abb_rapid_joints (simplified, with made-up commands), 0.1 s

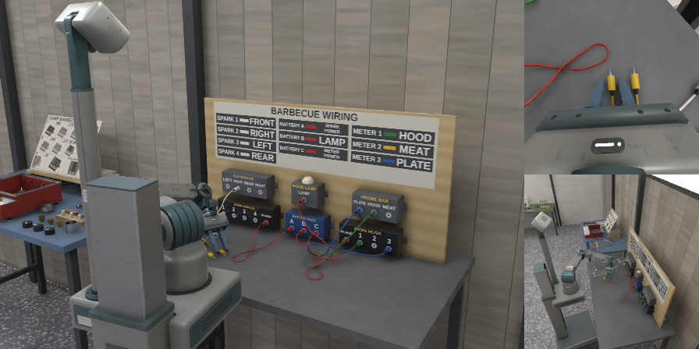R joints -66 90 -76 88 49 87 107, 494 115 18, -37 -56 -74, -84 55 1, 26. Torso joints 549. Camera -1039 -737 773, 88 40 -27, 41 -91 -2
MoveAbsJ [-66.1,90.2,-75.9,88.2,48.7,87.0,107.2], v10, fine, tool0;
g_MoveTo 25.6;
Set_torso [549.4];

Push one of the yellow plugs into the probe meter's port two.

MoveAbsJ [-66.1,90.4,-75.6,88.6,48.9,86.4,107.1], v40, fine, tool0;
